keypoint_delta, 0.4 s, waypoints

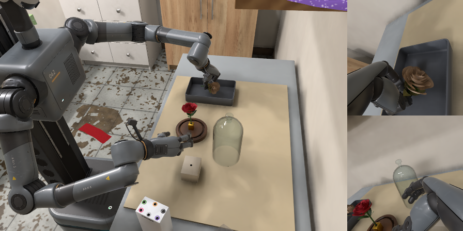R -42 723 645, 29 53 80, 95 -6 -31, 60, tips 17 8 123, 27 85 124, 6 85 124, -13 41 66. L 98 817 1033, -24 97 6, -82 -17 -54, 0, tips 17 -37 123, 24 -49 124, 6 -52 125, -14 -43 56. Base. Camera 869, -5 69 72, 100 8 0

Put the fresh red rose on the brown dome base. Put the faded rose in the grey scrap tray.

R500500500496500501505499498t500500500i500500500m500500500r500500500 L499507499497500499504501504t502485495i500502499m500505498r500500500 B500500500
